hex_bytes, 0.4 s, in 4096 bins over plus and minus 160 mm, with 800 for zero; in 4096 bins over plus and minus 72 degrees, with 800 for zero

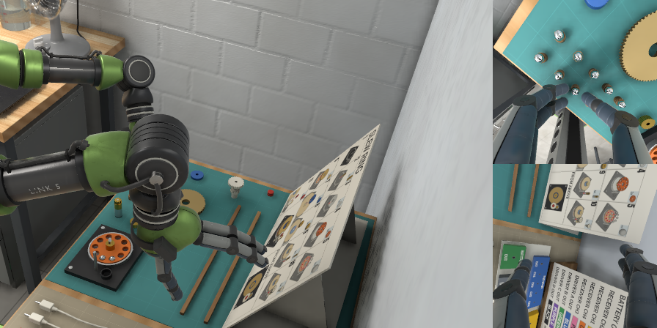R 23 620 512, 62 78 5, 78 -62 5, 126, tips 0 -75 146, 12 74 147, -12 74 147. L -152 829 966, 0 100 0, 36 0 -93, 19, tips 0 19 146, 12 -17 147, -12 -17 146. Camera 854, 7 62 78, 99 -11 0

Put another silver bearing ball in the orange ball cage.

8008008008008008000008008008008008008008008008007FA809809800800800E568007C580A80084680080082880D
